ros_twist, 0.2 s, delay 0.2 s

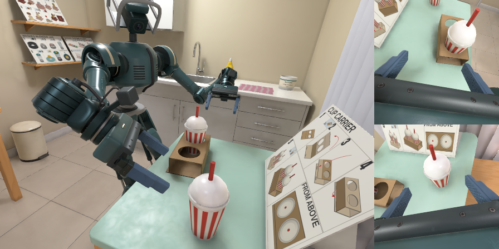R 621 -494 187, 63 48 -61, 61 -79 1, 110. L 537 11 161, 21 -78 -59, -97 -25 -1, 110. Base. Camera 821 -746 416, -47 79 -40, 84 53 7

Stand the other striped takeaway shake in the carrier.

right_twist: {linear: {x: 0.125, y: 0.095, z: -0.118}, angular: {x: 0.00, y: 0.00, z: 0.00}}
right_gripper: {position: 0.110}
left_twist: {linear: {x: 0.000, y: 0.000, z: 0.000}, angular: {x: 0.00, y: 0.00, z: 0.00}}
left_gripper: {position: 0.110}
cmd_vel: {linear: {x: 0.000, y: 0.000}, angular: {z: 0.00}}
